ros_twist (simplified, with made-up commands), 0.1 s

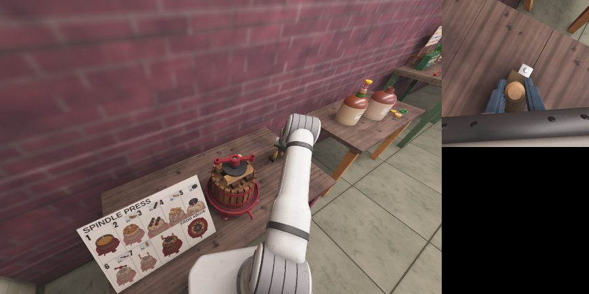R 723 -377 57, 35 -25 -90, -57 -82 0, 27. Base. Camera 5 137 833, 72 -11 -69, -15 -99 0

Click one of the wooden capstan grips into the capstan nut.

twist: {linear: {x: 0.001, y: -0.001, z: -0.007}, angular: {x: 0.00, y: 0.00, z: 0.00}}
gripper: {position: 0.000}
cmd_vel: {linear: {x: 0.000, y: 0.000}, angular: {z: 0.00}}
